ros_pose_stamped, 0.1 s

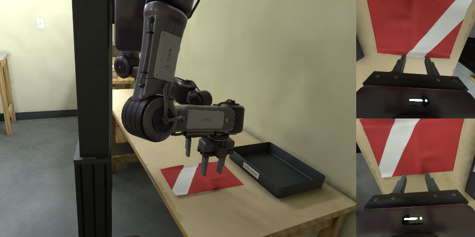R 274 -109 872, 0 4 -100, 99 14 0, 50. L 255 23 872, 1 -4 -100, -99 -14 0, 50. Base. Camera -60 -819 1346, 25 90 -36, 97 -24 9
right_pose: {position: {x: 0.2741, y: -0.1091, z: 0.8720}, orientation: {x: -0.657, y: -0.753, z: -0.014, w: 0.015}}
right_gripper: {position: 0.0498}
left_pose: {position: {x: 0.2552, y: 0.0229, z: 0.8718}, orientation: {x: 0.755, y: -0.656, z: 0.014, w: 0.012}}
left_gripper: {position: 0.0498}
base: {forward: 0.0000, left: 0.0000, turn_left: 0.000}

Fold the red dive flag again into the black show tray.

right_pose: {position: {x: 0.2739, y: -0.1091, z: 0.8676}, orientation: {x: -0.657, y: -0.753, z: -0.014, w: 0.015}}
left_pose: {position: {x: 0.2560, y: 0.0227, z: 0.8674}, orientation: {x: 0.755, y: -0.656, z: 0.014, w: 0.012}}
base: {forward: -0.0001, left: 0.0001, turn_left: 0.000}
